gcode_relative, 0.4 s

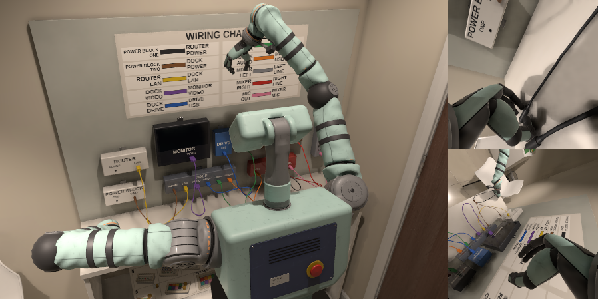R 524 -81 620, 45 -30 -84, 28 94 -19, 31, tips 13 17 105, 17 61 105, 4 61 105. L 460 480 -1, -4 33 -94, -99 -13 0, 7, tips 14 -25 90, 15 -54 91, 5 -36 62. Base. Camera -511 346 921, 82 -30 -48, -34 -94 1

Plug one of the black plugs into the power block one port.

T2 G91 G1 X0.0 Y0.0 Z0.0 A0.0 B0.0 C0.0 S0.1
T2 M100 (thumb) 0.0 -1.5 0.0
T2 M100 (index) 0.6 3.9 0.0
